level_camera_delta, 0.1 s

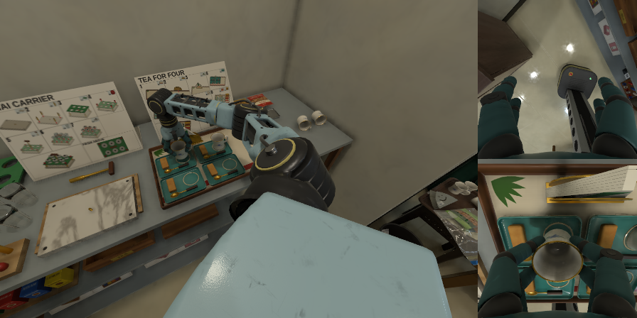R -251 529 519, 0 100 0, 89 0 45, 33, tips 19 -24 130, 19 25 131, -19 25 131, -19 -25 131. L -401 368 -265, 0 100 0, 18 0 98, 112, tips 19 66 131, 19 -66 131, -19 -66 131, -19 66 131. Base. Head -67 49. Camera 1400, 0 75 66, 100 0 0

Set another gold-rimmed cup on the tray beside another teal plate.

R500503501500499500485t500508498i500487496m500488497r500514496 L500500500 B500500500
